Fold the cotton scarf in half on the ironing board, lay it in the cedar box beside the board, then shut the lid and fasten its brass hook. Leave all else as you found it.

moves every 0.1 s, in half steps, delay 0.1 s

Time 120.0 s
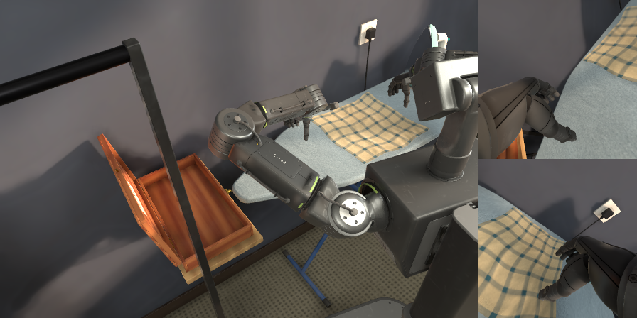C542 R621681513500600500471500596065t513500605i518577606m503578605r490578602l476580589e694638453 L534683483500600499529499404064t513500605i518423606m503422605r490422602l476420589e482625411

R519556571502488499500t500504500i500499500m500499500r500494500l501493502 L589552571502488499500t500496500i500501500m500501500r500505500l501507502e590514599
R520558573502488499500t500510500i500495500m500497500r500495500l500492502 L593554574502488499500t500490500i500505500m500503500r500505500l500509502e598520598
R520558573503488501500t500503500i500497500m500497500r500498500l500495501 L593554574502488499500t500497500i500503500m500503500r500502500l500505500e604528592
R518558574503488501500t500506500m500496500 L594554573503488501500t500494500m500503500e607540584
R518558574503488501500t500499500i500499500 L593554574503488501500t500501500i500501500m500502500e611546575
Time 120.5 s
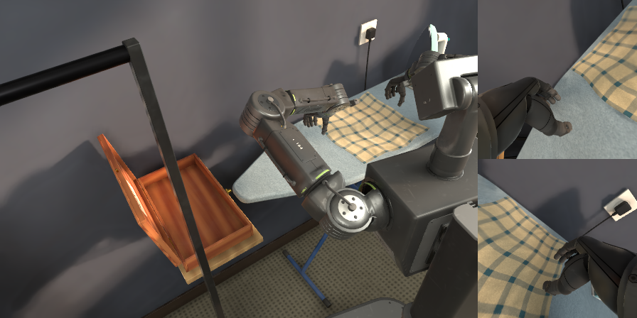C542 R625694528500600499462501593044t513512605i518568606m503569605r490569602l477570592e691642457 L553695499500600499538499407044t513488605i518432606m503430605r490431602l477430592e501627431

R517556572503488501500m500499500 L589552571503488501500m500501500
R516552566503488501500 L581548564504488498500
R513540550 L563536548m500501500
R509526534502494499500 L544524533504494498500
R502512517 L523512517
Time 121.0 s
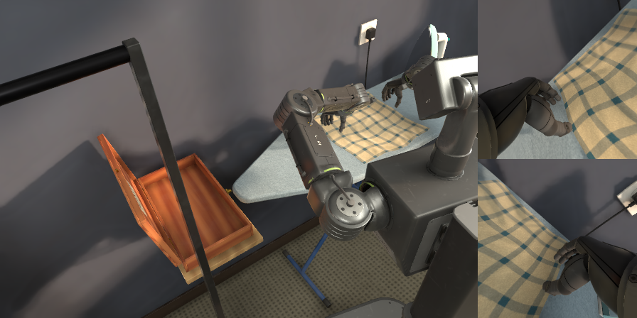C542 R629705543500600499455500589044t513511605i518567606m503568605r490568602l477570592e685647463 L570705513500600499545499411044t513489605i518432606m503432605r490432602l477430592e523638444

hold
hold
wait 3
L498498496
R497496495 L497498495
hold
